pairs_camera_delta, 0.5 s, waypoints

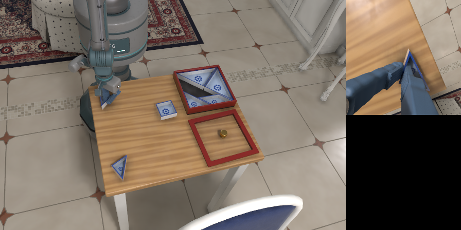R -269 -62 1231, -9 57 81, -87 -44 21, 2. Base. Camera 1007, 9 -57 -81

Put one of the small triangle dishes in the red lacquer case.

position x=+7 y=-20 z=-26 rotation rx=-0.2 ry=+0.2 rz=+0.0 grip=-2
